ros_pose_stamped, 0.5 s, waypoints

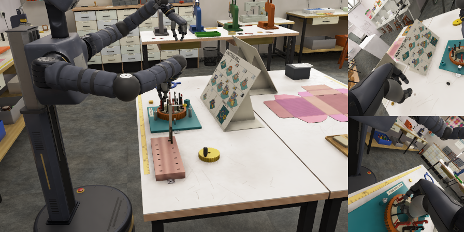R 473 20 111, -4 6 -100, -57 82 7, 5, tips 15 32 125, 16 61 125, 6 43 72, -10 40 66, -22 40 59. L 546 375 317, 0 0 -100, -91 42 0, 5, tips 16 -32 124, 16 -61 125, 6 -44 74, -9 -40 65, -21 -39 59. Base. Camera 597 -1322 629, -5 91 -41, 100 4 -3
right_pose: {position: {x: 0.4731, y: 0.0204, z: 0.1106}, orientation: {x: 0.297, y: -0.954, z: -0.033, w: 0.011}}
right_gripper: {position: 0.0045}
right_thumb: {thumb_x: 0.0147, thumb_y: 0.0325, thumb_z: 0.1246}
right_index: {index_x: 0.0156, index_y: 0.0611, index_z: 0.1254}
right_middle: {middle_x: 0.0065, middle_y: 0.0429, middle_z: 0.0716}
right_ring: {ring_x: -0.0101, ring_y: 0.0404, ring_z: 0.0659}
right_little: {little_x: -0.0220, little_y: 0.0399, little_z: 0.0585}
left_pose: {position: {x: 0.5459, y: 0.3755, z: 0.3173}, orientation: {x: -0.538, y: 0.843, z: -0.001, w: 0.001}}
left_gripper: {position: 0.0053}
left_thumb: {thumb_x: 0.0156, thumb_y: -0.0320, thumb_z: 0.1240}
left_index: {index_x: 0.0158, index_y: -0.0610, index_z: 0.1254}
left_middle: {middle_x: 0.0058, middle_y: -0.0437, middle_z: 0.0742}
left_ring: {ring_x: -0.0094, ring_y: -0.0398, ring_z: 0.0654}
left_little: {little_x: -0.0214, little_y: -0.0387, little_z: 0.0593}
base: {forward: 0.0000, left: 0.0000, turn_left: 0.000}

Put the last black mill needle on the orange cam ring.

right_pose: {position: {x: 0.4670, y: -0.0414, z: 0.1666}, orientation: {x: 0.254, y: -0.966, z: -0.049, w: 0.013}}
right_gripper: {position: 0.0048}
right_thumb: {thumb_x: 0.0148, thumb_y: 0.0326, thumb_z: 0.1247}
right_index: {index_x: 0.0150, index_y: 0.0611, index_z: 0.1254}
right_middle: {middle_x: 0.0065, middle_y: 0.0437, middle_z: 0.0746}
right_ring: {ring_x: -0.0101, ring_y: 0.0404, ring_z: 0.0656}
right_little: {little_x: -0.0209, little_y: 0.0394, little_z: 0.0592}
left_pose: {position: {x: 0.5458, y: 0.3753, z: 0.3174}, orientation: {x: -0.539, y: 0.843, z: -0.001, w: 0.001}}
left_gripper: {position: 0.0049}
left_thumb: {thumb_x: 0.0155, thumb_y: -0.0319, thumb_z: 0.1240}
left_index: {index_x: 0.0156, index_y: -0.0611, index_z: 0.1248}
left_middle: {middle_x: 0.0057, middle_y: -0.0437, middle_z: 0.0743}
left_ring: {ring_x: -0.0094, ring_y: -0.0398, ring_z: 0.0655}
left_little: {little_x: -0.0209, little_y: -0.0387, little_z: 0.0591}
